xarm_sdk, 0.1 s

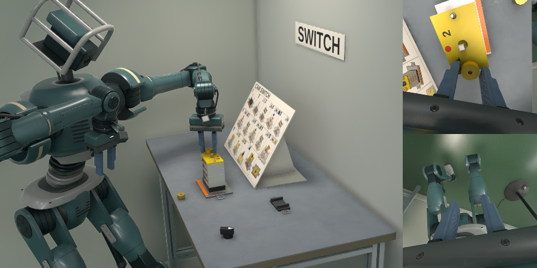R 276 -120 1023, -17 -1 -99, 0 -100 1, 33. L 333 304 932, 0 0 -100, -94 -35 0, 31. Base. Camera 1269 -998 1586, -56 75 -35, 82 57 -7
right.set_servo_cartesian([276.3, -119.9, 1022.6, 179.7, 9.8, 0.0])
right.set_gripper_position(258)
left.set_servo_cartesian([333.1, 303.6, 932.3, -179.8, 0.1, -69.4])
left.set_gripper_position(242)
base.move(0.0, 0.0, 0.0)

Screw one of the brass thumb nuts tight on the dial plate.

left.set_servo_cartesian([333.2, 303.6, 932.3, -179.8, 0.1, -69.3])
left.set_gripper_position(2)
base.move(0.1, -0.1, 0.0)
